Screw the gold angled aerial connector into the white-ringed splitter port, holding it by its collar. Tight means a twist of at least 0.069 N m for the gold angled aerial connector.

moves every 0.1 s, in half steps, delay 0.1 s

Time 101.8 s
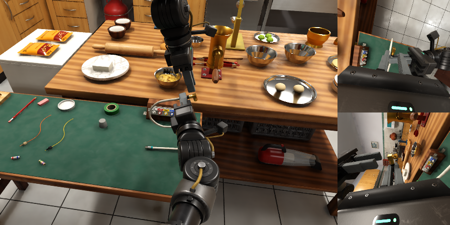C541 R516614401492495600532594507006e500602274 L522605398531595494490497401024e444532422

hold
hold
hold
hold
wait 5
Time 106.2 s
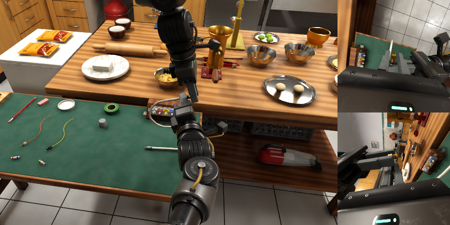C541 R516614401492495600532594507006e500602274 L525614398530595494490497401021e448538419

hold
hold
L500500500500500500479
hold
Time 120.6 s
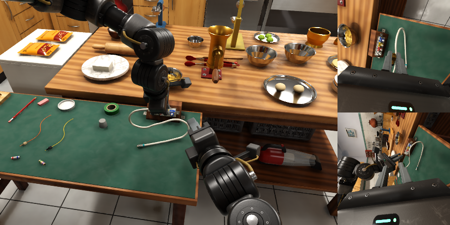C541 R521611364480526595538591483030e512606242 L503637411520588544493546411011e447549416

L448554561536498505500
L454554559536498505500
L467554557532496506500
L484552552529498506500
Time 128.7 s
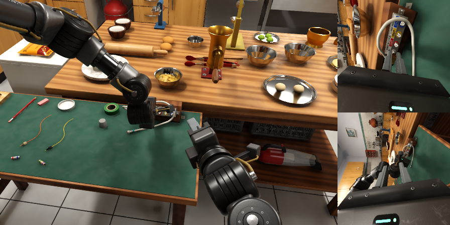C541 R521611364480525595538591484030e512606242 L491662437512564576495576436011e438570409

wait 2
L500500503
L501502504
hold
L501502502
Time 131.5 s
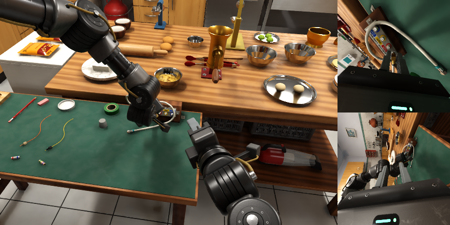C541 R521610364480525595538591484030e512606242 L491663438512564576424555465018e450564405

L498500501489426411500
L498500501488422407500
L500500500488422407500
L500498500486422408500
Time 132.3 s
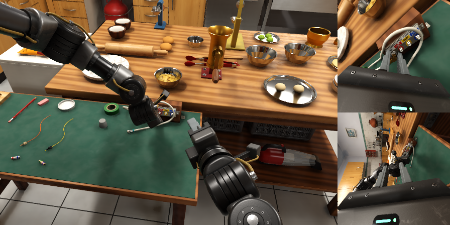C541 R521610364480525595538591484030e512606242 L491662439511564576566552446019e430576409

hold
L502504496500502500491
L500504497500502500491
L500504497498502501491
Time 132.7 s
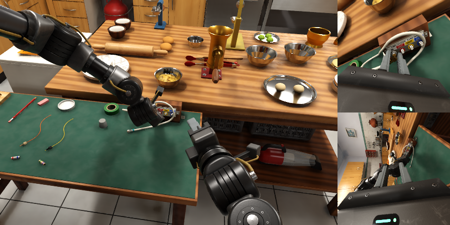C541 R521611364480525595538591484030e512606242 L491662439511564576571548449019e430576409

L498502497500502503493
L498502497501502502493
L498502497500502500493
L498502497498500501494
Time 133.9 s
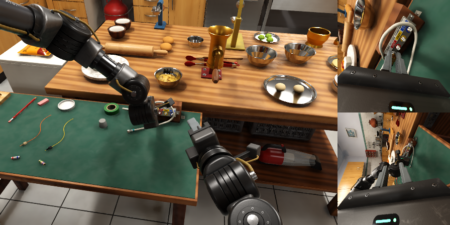C541 R521611364480525595538591484030e512606242 L492662438512564576509575435011e438571409

L497500500513580595500
L496498501514574589510
L496498501510548557507
L497498502505520526500
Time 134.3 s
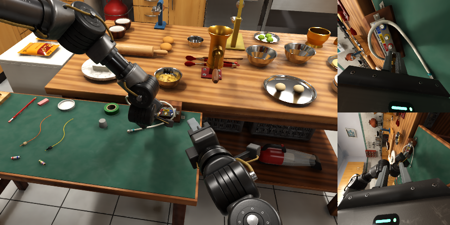C541 R521611364480525595538591484030e512606242 L492663438512565575433561458011e449565406

hold
L502500499498494494500
L500500497495470464500
L502500499491442432500
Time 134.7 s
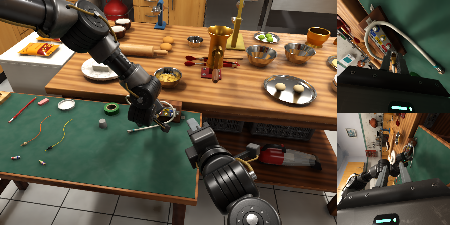C541 R520610364480525595538591484030e512606242 L491663438511564576424554465018e451564405

L500500500487426412500
L498500501486422408500
L498500501488422407500
L500500500488422407500
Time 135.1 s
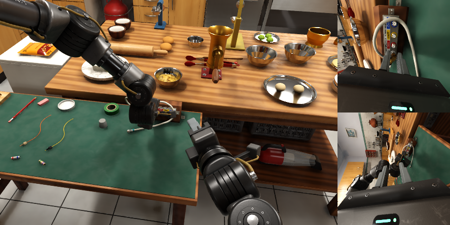C541 R521610364480525595538591484030e512606242 L491663438511565575483576437018e442569408

L499500498489424408500
L499500498488428414500
L499502498491452442500
hold
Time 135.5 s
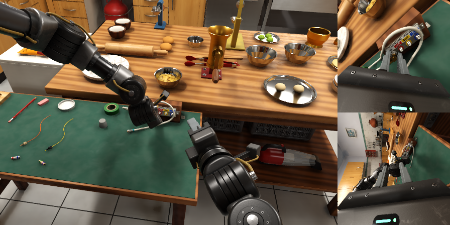C541 R521611364480525595538591484030e512606242 L491662439510564576566553446019e430576409

hold
L499504496500502500491
L499504496500502500491
L499504496500502500491
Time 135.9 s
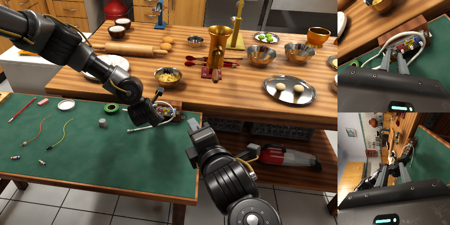C541 R521611364480525595538591484030e512606242 L491662439511564576571549449019e430576409

hold
L498502497500502503493
L498502497500502503493
L496502498500506507494
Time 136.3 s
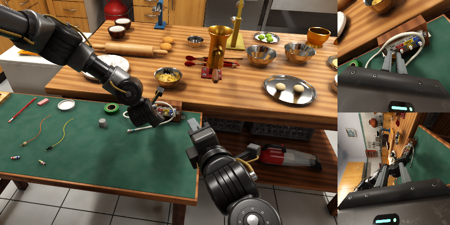C541 R521611364480525595538591484030e512606242 L492662438511564576571548449012e430576409

L498502497505530536494
L498502497510558570494e530482500
L498502497513576590500
L496502498513580595500
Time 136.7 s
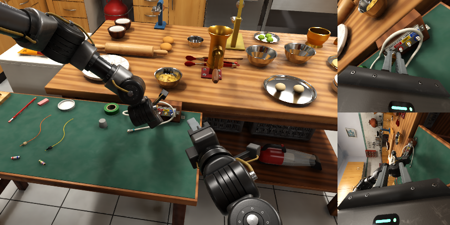C541 R521611364480525595538591484030e512606242 L492662438511564576548563439011e433574409

L496502498513580595500
L497500500513574588500
L496500501510548560500
L496498501505520526500
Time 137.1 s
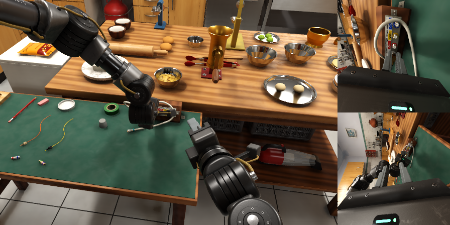C541 R521611364480525595538591484030e512606242 L492663438512564576469575441011e443568408

hold
hold
hold
L496498501506530535500
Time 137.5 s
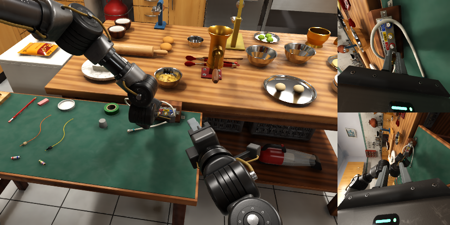C541 R521611364480525595538591484030e512606242 L492663438511565576455571446011e445567407

L496498501511554564510
L497498502509546556507
L497498502505520526500
L498498501
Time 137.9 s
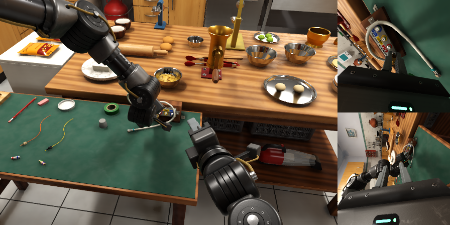C541 R521611364480525595538591484030e512606242 L492663438511564576425556464014e451564405

hold
L502500499
L500498500498496494500
L500500500494470465500
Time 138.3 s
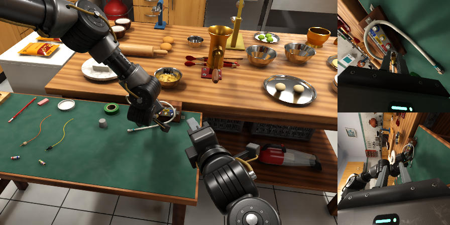C541 R520610364480525595538591484030e512606242 L491663438511564576423554466018e451564405

L500500500491442432500
L497500500489424411500
L498500501486422408500
L498500501486424408500
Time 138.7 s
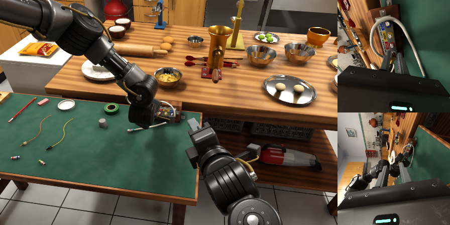C541 R521611364480525595538591484030e512606242 L491663438511564576463574443018e445568407

L500500500488428414500
L500500500494454445500
L500500500496480475500
hold
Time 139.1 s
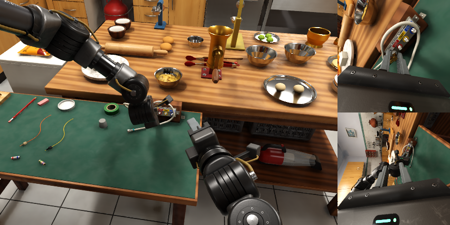C541 R521610364480525595538591484030e512606242 L491662438511564576533570436018e435573409

L499502498500500500491
L499502498500500500491
L499502498500500500491
hold
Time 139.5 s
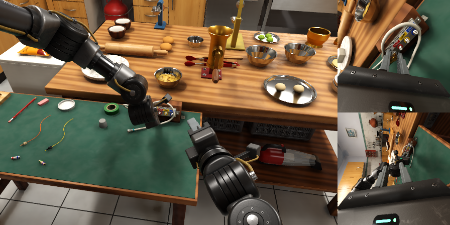C541 R521611364480525595538591484030e512606242 L491662438511564576536568437018e435573409

L498500501500500500494
L498500501500500500494
L498498501502506506495
L498498501506530535500
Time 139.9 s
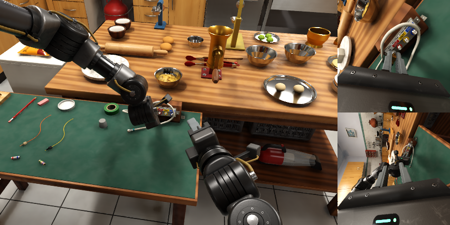C541 R521611364480525595538591484030e512606242 L491663438511565576536568436011e435573409

L498500501510558567500e535480496
L498500501513574588500
L498500501514578592500
L498500501515578594500
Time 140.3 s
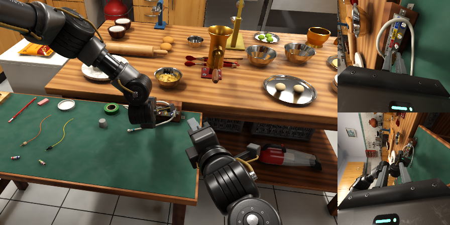C541 R521610364480525595538591484030e512606242 L491663438512564576488576437011e441569408

L498498501513574588510
L498498501509548558507
hold
hold
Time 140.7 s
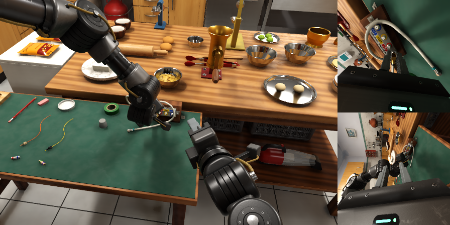C541 R521611364480525595538591484030e512606242 L491662438511564576424555464021e451564405

L500500497500494493500
L500500497495470464500
L502500499490444433500
L500500503487426412500
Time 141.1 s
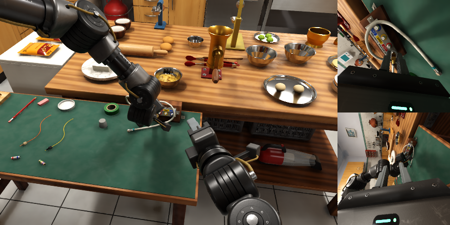C541 R521610364480525595538591484030e512606242 L491663438511564576431560460018e450565405

L498500501488422407500
L498500501488422407500
L500500500486424408500
L499500498486422408500
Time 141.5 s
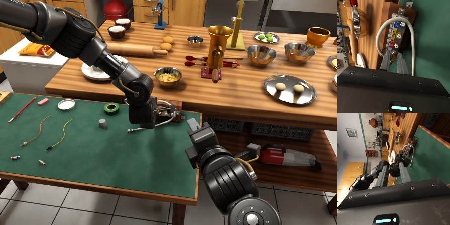C541 R521610364480525595538591484030e512606242 L491662438511564576503576435018e439570408

L499500498487426412500
L499502498493452443500
L500502497498480474500
hold
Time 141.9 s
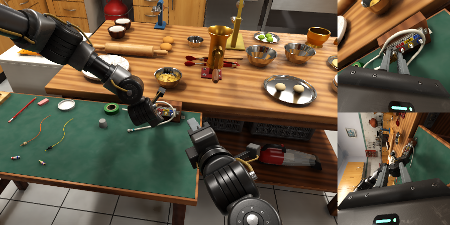C541 R520610364480525595538591484030e512606242 L491662439511564576570549448019e430576409

L500502497500502500491
L500502497498502501491
L500502497498502501491
L497502500501500502492
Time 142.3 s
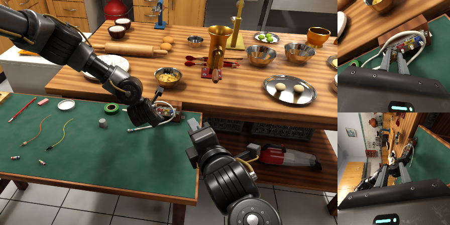C541 R521611364480525595538591484030e512606242 L492662438511564576571548449015e430576409

L496502498501502502493
L496502498501502502494
L496502498500506507494
L496502498505530536495
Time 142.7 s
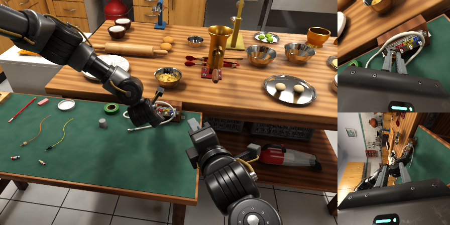C541 R521611364480525595538591484030e512606242 L492662438512564576571548448011e430576409

L496502498510558570500e528482501
L496502498513574590500
L496500498513578595500
L496500501513580595500
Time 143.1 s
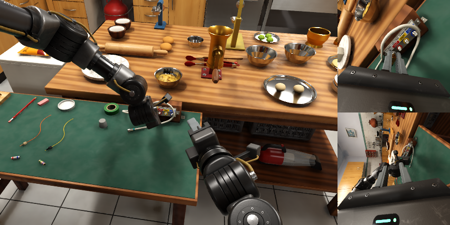C541 R521611364480525595538591484030e512606242 L492662438511564576530571436011e435573409

L496500501513580595500
L496500501515580594500
L496498501514574589510
L496498501510548560507
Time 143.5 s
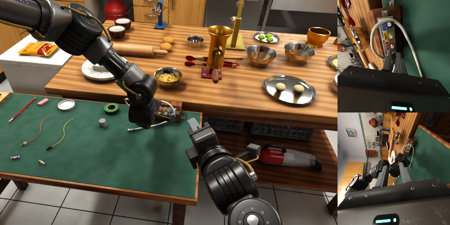C541 R521611364480525595538591484030e512606242 L492663438512565575449569449011e446566407

L497496502504520525500
L500498500
L500500500498496494500
R500500500 L500502497496470465500
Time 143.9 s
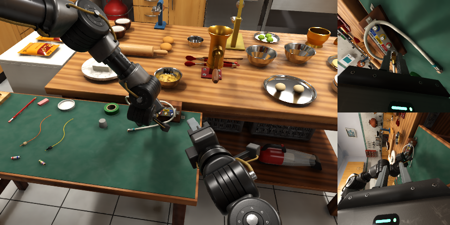C541 R520610364480525595538591484030e512606242 L491662438511564576423554466018e451564405

L500500500490442433500
L500500500487426412500
L498498501488422407500
L500500500488422407500
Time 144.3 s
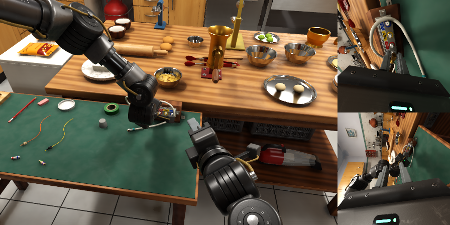C541 R521611364480525595538591484030e512606242 L491662438511565576462573443018e445567407

L500500500486424408500
R502500499 L500500500488422407500
L499502498487426412500
L499502498493452443500
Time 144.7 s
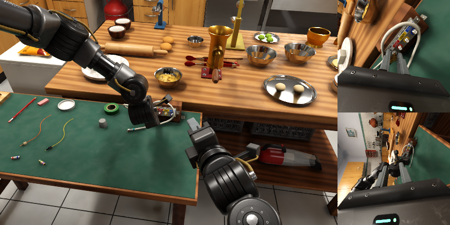C541 R521610364480525595538591484030e512606242 L491662438511564576544565438019e434573409

L499502498496480475500
hold
L500502497500502500491
L500502497500502500491
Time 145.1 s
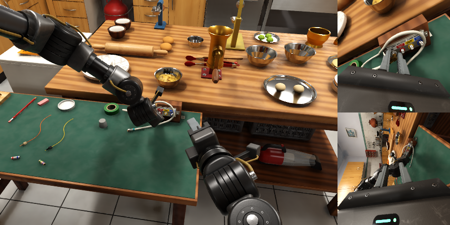C541 R521611364480525595538591484030e512606242 L491662439511564576571549449019e430576409

L500502497500502500491
L497502500500500500493
L497502500500500503493
L497502500500500503494
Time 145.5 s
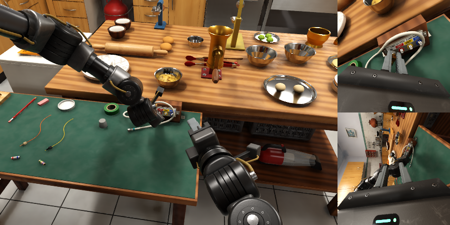C541 R521611364480525595538591484030e512606242 L492662438512564576571548448012e430576409

L497502500500506507494
L497502500506530535495
L497502500511558569500
L497502500513574588500
